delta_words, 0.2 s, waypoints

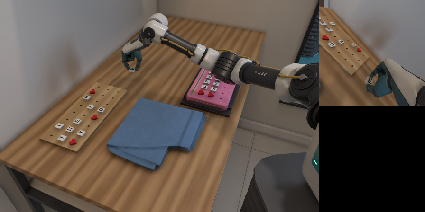R -115 613 968, -1 100 0, -98 -1 19, 10, tips 15 29 125, 15 64 126, 7 45 63, -10 43 56, -22 42 51. Base. Camera 710, 0 65 76, 100 0 0

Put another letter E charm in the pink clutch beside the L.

R right 5 up 3 away 1 tipaway 0 close 10t501511497i501490498m500499501r500499500l501499500 B458509476
